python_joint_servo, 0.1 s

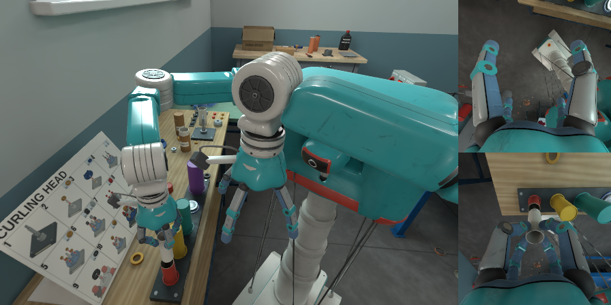R joints 85 51 -79 91 -85 84 67, 499 -205 195, 0 0 -100, -98 19 0, 24, tips 0 -17 123, 18 0 123, 0 20 124, -19 0 123. L joints 106 23 -66 78 -75 101 -10, 418 -23 356, 0 0 -100, -1 -100 0, 126, tips 0 73 123, 73 0 123, 0 -73 123, -73 0 123. Torso joints 527. Base. Camera 661 117 663, -64 -52 -57, -64 77 2
right.servo_j([1.480, 0.899, -1.372, 1.591, -1.482, 1.462, 1.176])
right.gripper.move(0.024)
right.move_thumb(0.000, -0.017, 0.123)
right.move_index(0.018, 0.000, 0.123)
right.move_middle(0.000, 0.020, 0.124)
right.move_ring(-0.019, 0.000, 0.123)
left.servo_j([1.847, 0.394, -1.151, 1.362, -1.316, 1.756, -0.181])
left.gripper.move(0.126)
left.move_thumb(0.000, 0.073, 0.123)
left.move_index(0.073, 0.000, 0.123)
left.move_middle(0.000, -0.073, 0.123)
left.move_ring(-0.073, 0.000, 0.123)
torso.move(0.527)
base.move(0.000, 0.000, 0.000)

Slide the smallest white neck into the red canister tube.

right.servo_j([1.468, 0.887, -1.381, 1.568, -1.491, 1.456, 1.162])
right.gripper.move(0.009)
right.move_thumb(0.000, -0.010, 0.120)
right.move_index(0.009, 0.000, 0.119)
right.move_middle(0.000, 0.008, 0.119)
right.move_ring(-0.009, 0.000, 0.119)
